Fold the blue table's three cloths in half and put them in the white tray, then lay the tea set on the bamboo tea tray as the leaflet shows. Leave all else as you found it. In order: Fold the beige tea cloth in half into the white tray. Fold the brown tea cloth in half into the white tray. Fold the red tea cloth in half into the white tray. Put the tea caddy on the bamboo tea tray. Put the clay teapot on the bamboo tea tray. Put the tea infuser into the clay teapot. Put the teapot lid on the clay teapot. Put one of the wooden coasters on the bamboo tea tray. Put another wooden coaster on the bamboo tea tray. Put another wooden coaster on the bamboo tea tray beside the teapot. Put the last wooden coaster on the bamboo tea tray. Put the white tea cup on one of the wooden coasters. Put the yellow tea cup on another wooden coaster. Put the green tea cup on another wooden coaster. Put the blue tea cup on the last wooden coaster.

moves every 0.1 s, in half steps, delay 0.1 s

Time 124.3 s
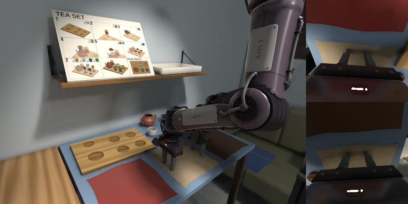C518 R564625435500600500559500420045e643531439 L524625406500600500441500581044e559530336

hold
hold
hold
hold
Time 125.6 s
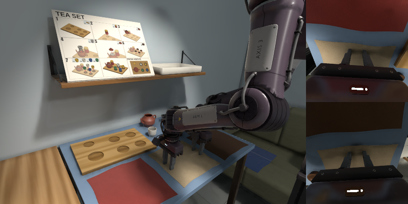C518 R563625435500600500559500420035e643531439 L524625406499600500441500581034e559530335

hold
hold
hold
hold
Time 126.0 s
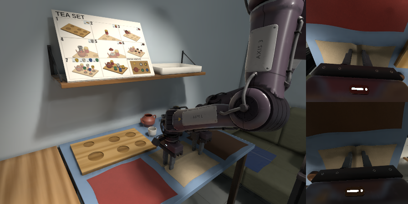C518 R563625435500600500560500420029e643531439 L524625406500600500441500581029e559530335

R503502499500502500495 L503504499498500499494
hold
R503502499500500500500
hold
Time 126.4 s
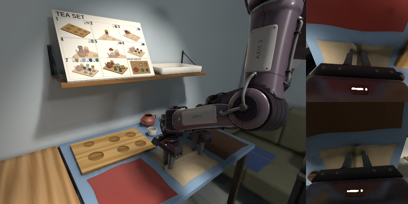C518 R563625435500600500559500419029e643531439 L524625406500600500441500581024e559530336

R503502499500500500494 L503504497500500500495
hold
hold
R503502499500500500494 L506504496500500500494
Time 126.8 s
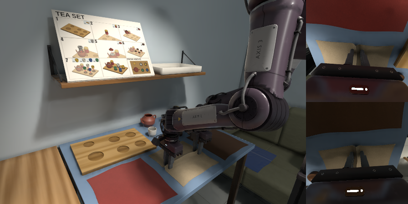C518 R563625435500600500559500419019e643531439 L524625406500600500441500581019e559530336

hold
hold
R503502499500500500496 L503504497498500499496
hold
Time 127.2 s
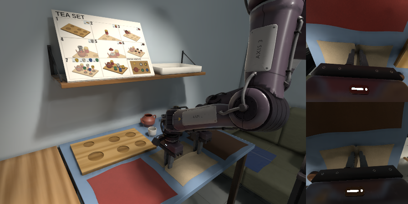C518 R563625435500600500559500419014e643531439 L524625406499600500441499581014e559530335

hold
R504502500499500502496 L503502497501498498496
hold
R504502500500500500504 L503504497500500500503
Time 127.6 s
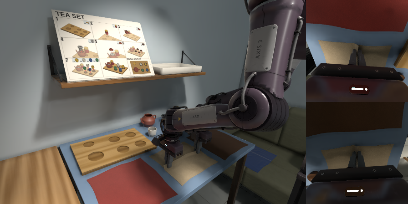C518 R563625435500600500559500419004e643531439 L524625406500600500441500581004e559530336

R504502500501500498495 L503504497500500500495
hold
R504502500500500500500
hold
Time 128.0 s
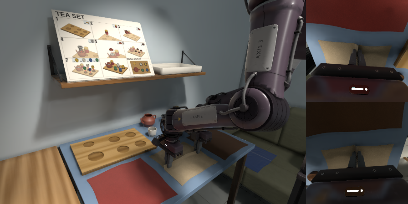C518 R563625435500600500559500419003e643531439 L524625406500600500441500581004e559530336

hold
hold
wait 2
R503492499 L505492498
R503478499 L505478498
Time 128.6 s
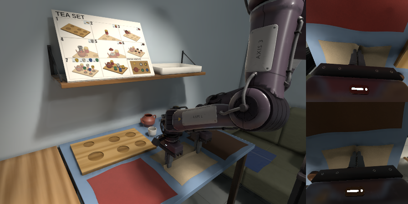C518 R563625435500600500559500420002e643531439 L524625406500600500441500581002e559530336

R502460501500498500500 L503460497499498502500
R503448503502496501500 L503448497499496502500
R503446503 L504446500
R498446504 L502446501502498501500
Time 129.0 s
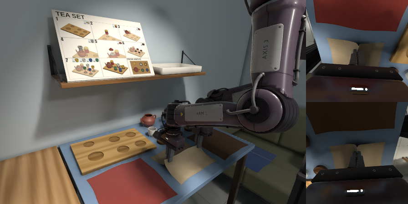C518 R563616436499600501561501420002e647532438 L524616406499600500439499580002e563530333

R498446504502500501500 L502446501
R498446505505500502500 L501446503503500503500
R499446508506500505500 L499446506506500505500
R499446511508500506500 L497446512508500506500
